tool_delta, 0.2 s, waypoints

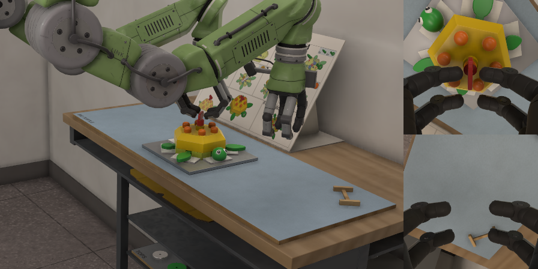R 181 393 1211, 0 100 0, 38 0 92, 40, tips 19 -28 131, 18 28 131, -18 28 131, -18 -28 131. L 22 429 1426, 0 100 0, -97 0 23, 16, tips 19 16 131, 18 -16 131, -18 -16 131, -18 16 130. Base. Camera 522, 2 31 95, 100 -5 0

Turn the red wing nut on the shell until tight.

R500500500500500500499t500500500i500500500m500500500r500500500 L500499501501500503492t500495500i500505500m500505500r500495500 B500500500
